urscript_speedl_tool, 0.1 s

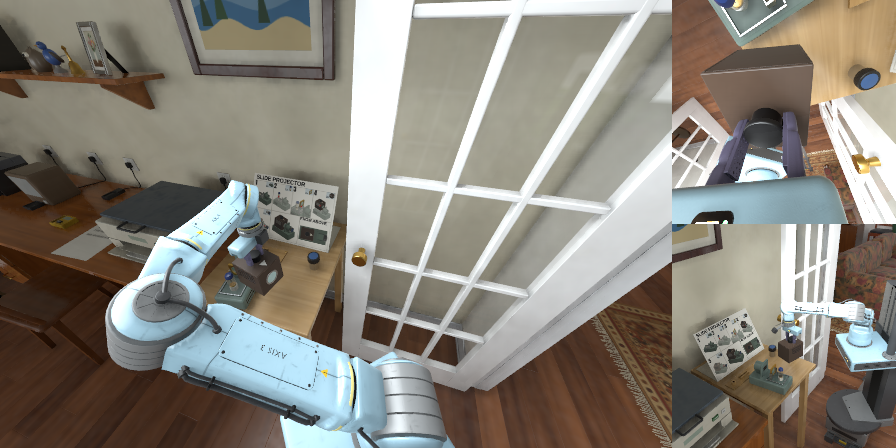R -238 505 479, 1 100 0, 39 0 92, 37. Head -25 39. Camera 752, 0 63 77, 100 0 0

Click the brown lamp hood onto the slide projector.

speedl(in_tool([0.137, -0.009, -0.056, -0.07, 0.00, -1.79]), a=5)
rq_move(158)
set_head([0.00, 0.00])
